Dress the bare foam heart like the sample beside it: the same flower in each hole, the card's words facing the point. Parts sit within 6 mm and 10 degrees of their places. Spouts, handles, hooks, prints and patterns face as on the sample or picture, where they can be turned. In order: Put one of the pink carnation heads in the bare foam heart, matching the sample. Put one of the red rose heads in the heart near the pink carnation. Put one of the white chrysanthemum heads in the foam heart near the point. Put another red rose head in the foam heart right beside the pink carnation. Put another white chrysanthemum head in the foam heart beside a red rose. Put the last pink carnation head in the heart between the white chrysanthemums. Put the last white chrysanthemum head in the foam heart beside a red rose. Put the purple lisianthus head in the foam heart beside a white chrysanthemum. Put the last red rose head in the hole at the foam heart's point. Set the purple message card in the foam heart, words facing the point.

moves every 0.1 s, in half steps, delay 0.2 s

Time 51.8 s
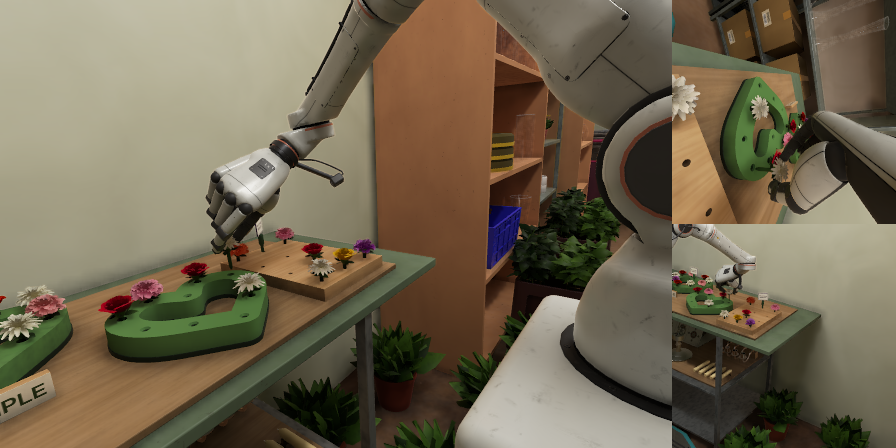C513 R445549432442578522466501406022t522536676i522594677m509564589r485561580l469560572e540444377

R502524498
R502526498
R502526498
R502528500
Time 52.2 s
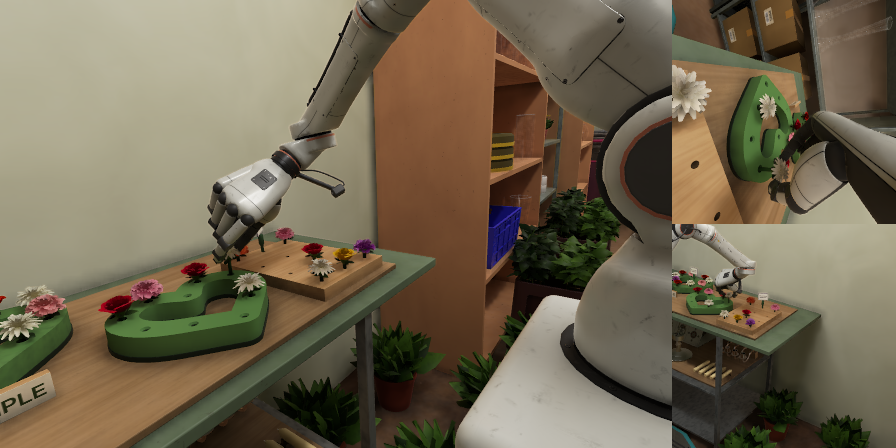C513 R445554432441578522466500406022t521536676i522594677m509564589r485561580l469560572e539446378

R502524500
R502518500t502511498
R502510498
hold
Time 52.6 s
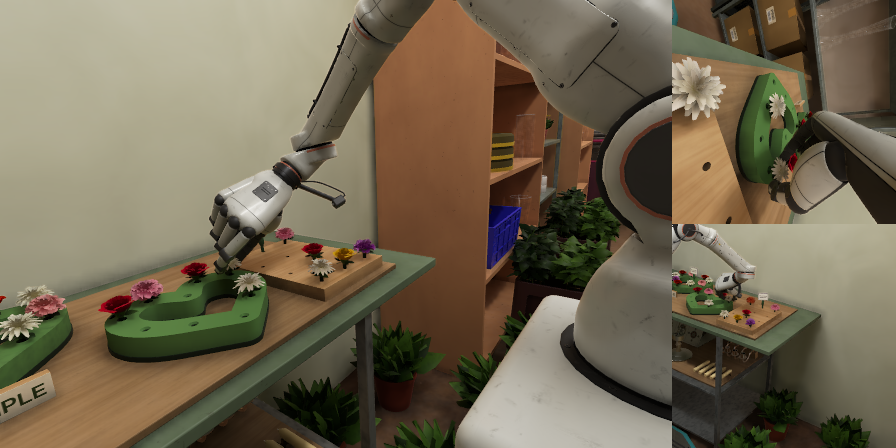C513 R445559432441578522466500406022t521536676i522595677m509564589r485561580l469560572e538448380

hold
Rt503508499i501493499
Rt501503500i500498500
Rt500499500i500501500
Rt500498500
Rt500498500i500501500
